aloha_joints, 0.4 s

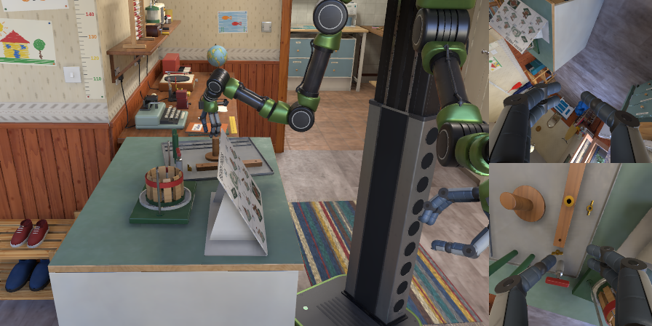R joints 40 6 111 -28 -88 -138, 401 -536 185, 1 0 -100, -4 100 0, 45, tips 0 -30 144, 12 32 146, -12 33 146. L joints 53 50 70 25 -102 -133, 575 637 395, 38 -66 -64, 30 75 -59, 30, tips 0 24 145, 12 -23 147, -12 -23 147. Torso joints 714. Base. Camera 1191 1013 790, -49 -78 -39, -85 52 2
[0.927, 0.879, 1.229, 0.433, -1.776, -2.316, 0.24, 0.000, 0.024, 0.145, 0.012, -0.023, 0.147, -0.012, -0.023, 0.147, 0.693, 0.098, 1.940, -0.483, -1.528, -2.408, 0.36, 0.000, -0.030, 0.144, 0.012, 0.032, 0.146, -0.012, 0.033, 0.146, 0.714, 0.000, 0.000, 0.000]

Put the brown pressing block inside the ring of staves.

[0.927, 0.880, 1.228, 0.432, -1.776, -2.316, 0.24, 0.000, 0.024, 0.145, 0.012, -0.023, 0.146, -0.012, -0.022, 0.146, 0.972, 0.103, 1.849, -0.373, -1.365, -2.568, 0.41, 0.000, -0.035, 0.146, 0.012, 0.034, 0.147, -0.012, 0.034, 0.147, 0.714, 0.000, 0.000, 0.000]
